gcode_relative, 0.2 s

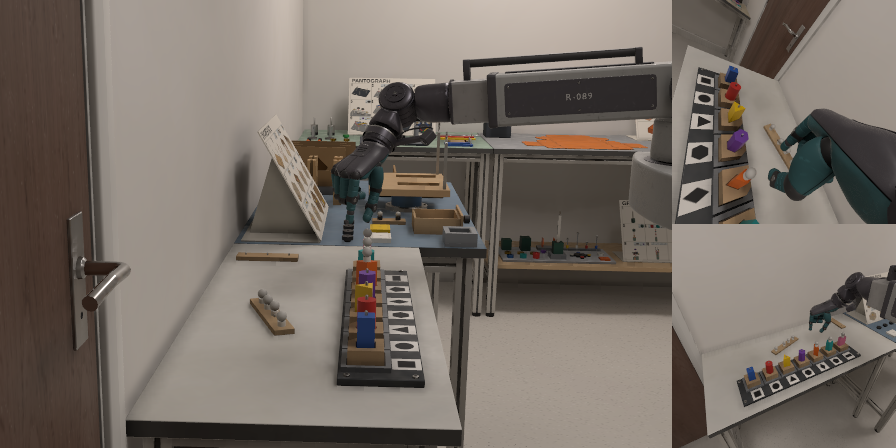R 634 -1 172, 4 7 -100, 66 75 8, 12, tips 15 26 122, 15 73 123, 7 34 80, -8 30 72, -18 31 64. Base. Camera 626 1568 504, 3 -98 -22, -100 -3 2

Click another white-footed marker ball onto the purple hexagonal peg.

G91 G1 X38.4 Y4.3 Z10.1 A-0.9 B0.3 C-0.9 S12.4
M100 (index) 0.0 -2.8 0.3
M100 (middle) -0.5 1.2 2.5
M100 (ring) 0.2 0.4 1.8
